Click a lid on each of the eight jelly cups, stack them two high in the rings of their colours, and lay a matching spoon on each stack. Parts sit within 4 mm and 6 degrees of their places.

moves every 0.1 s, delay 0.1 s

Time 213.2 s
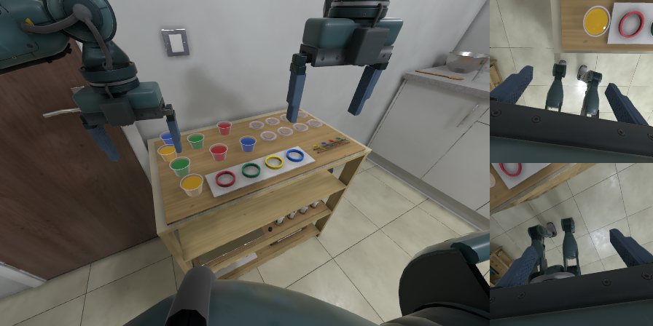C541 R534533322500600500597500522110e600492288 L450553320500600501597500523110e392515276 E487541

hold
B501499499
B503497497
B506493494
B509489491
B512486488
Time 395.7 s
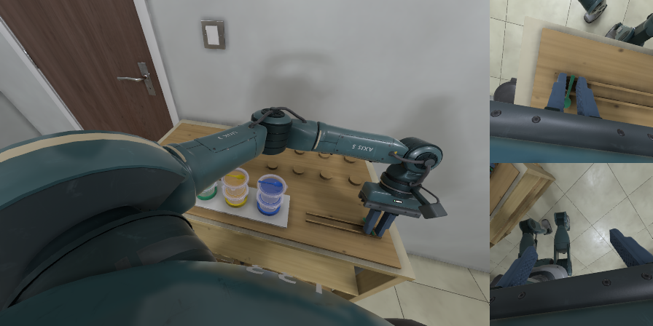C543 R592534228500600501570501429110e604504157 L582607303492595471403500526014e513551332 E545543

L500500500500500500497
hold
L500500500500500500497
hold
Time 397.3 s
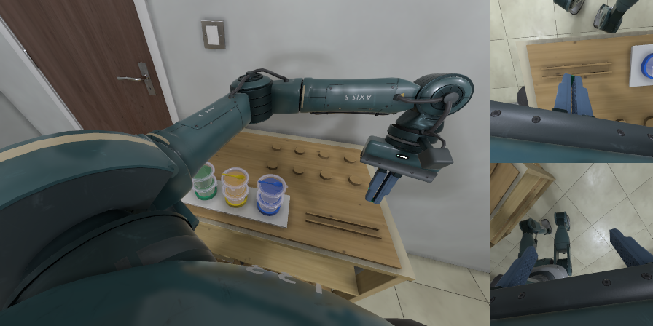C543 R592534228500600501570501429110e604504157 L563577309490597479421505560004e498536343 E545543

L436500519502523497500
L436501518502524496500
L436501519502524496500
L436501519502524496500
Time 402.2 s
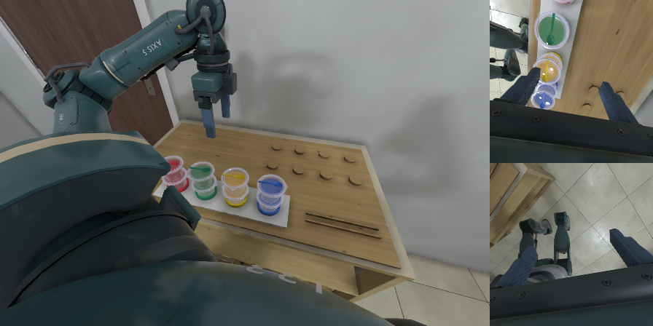C543 R592534228500600501570501429110e604504157 L483556347500600500526500596090e417534336 E545543

hold
hold
hold
hold
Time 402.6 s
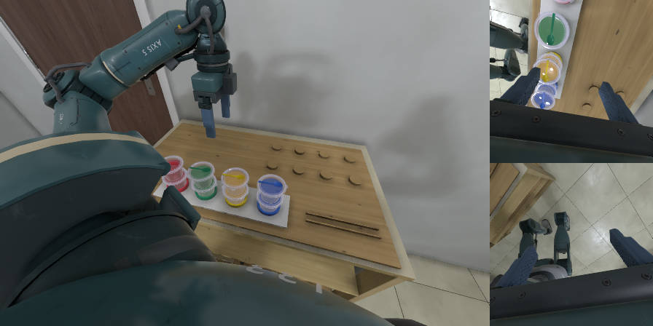C543 R592534228500600501570501429110e604504157 L483556347500600500526500596090e417534336 E545543

done
